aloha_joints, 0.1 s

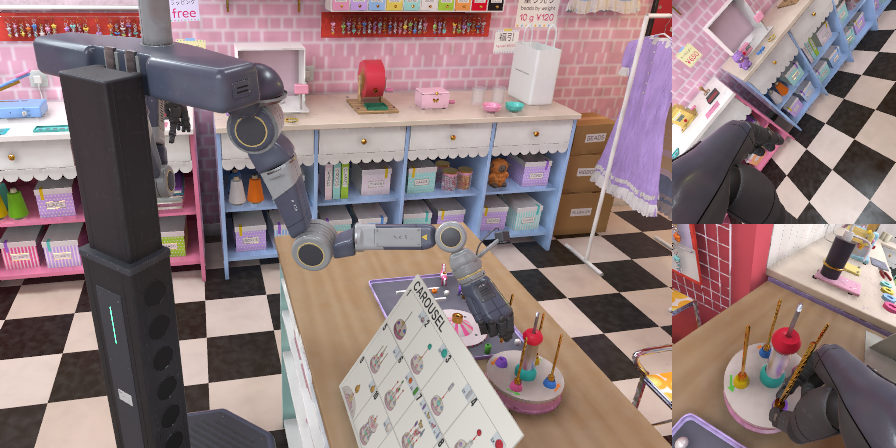R joints 62 28 8 70 -28 -64 71, 242 -737 102, 28 -21 -94, -63 -78 -1, 1, tips 15 36 124, 16 59 125, 7 46 63, -10 43 56, -22 42 51. L joints 21 27 11 122 1 -113 -9, 410 368 289, 0 0 -100, -92 -39 1, 96, tips 15 12 123, 21 -106 124, 4 -106 125, -13 -107 122, -28 -104 102. Torso joints 686. Base. Camera -823 -962 858, 76 47 -44, 53 -85 3
[0.364, 0.474, 0.195, 2.135, 0.013, -1.967, -0.154, 1.00, 0.015, 0.012, 0.123, 0.021, -0.106, 0.124, 0.004, -0.106, 0.125, -0.013, -0.107, 0.122, -0.028, -0.104, 0.102, 1.084, 0.493, 0.132, 1.217, -0.490, -1.121, 1.234, 0.01, 0.015, 0.036, 0.124, 0.016, 0.059, 0.125, 0.007, 0.046, 0.063, -0.010, 0.043, 0.056, -0.022, 0.042, 0.051, 0.686, 0.000, 0.000, 0.000]

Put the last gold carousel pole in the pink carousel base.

[0.364, 0.474, 0.195, 2.135, 0.013, -1.967, -0.154, 1.00, 0.015, 0.012, 0.123, 0.021, -0.106, 0.124, 0.004, -0.106, 0.125, -0.013, -0.107, 0.122, -0.028, -0.104, 0.102, 1.103, 0.510, 0.147, 1.148, -0.542, -1.091, 1.300, 0.00, 0.016, 0.047, 0.121, 0.017, 0.048, 0.122, 0.007, 0.045, 0.063, -0.011, 0.043, 0.055, -0.022, 0.041, 0.051, 0.686, 0.000, 0.000, 0.000]
